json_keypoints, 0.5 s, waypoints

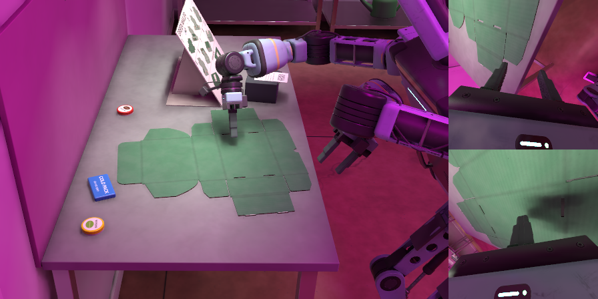R 586 -284 40, -3 50 -87, 4 -87 -50, 0. L 342 -73 64, 60 4 -80, -80 -6 -60, 60. Base. Camera 742 1122 888, -8 -84 -54, -100 8 2
{"right": {"points": [589.2, -343.8, 143.8, 585.2, -275.4, 44.8, 585.9, -292.7, 34.8]}, "left": {"points": [270.2, -78.0, 159.8, 309.8, -75.9, 39.7, 373.7, -70.9, 87.4]}, "base": [0.0, 0.0, 0.000]}

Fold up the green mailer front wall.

{"right": {"points": [588.5, -340.6, 111.3, 584.8, -272.0, 12.5, 585.6, -289.6, 2.3]}, "left": {"points": [268.5, -77.9, 159.9, 308.2, -75.8, 39.8, 372.0, -70.7, 87.6]}}
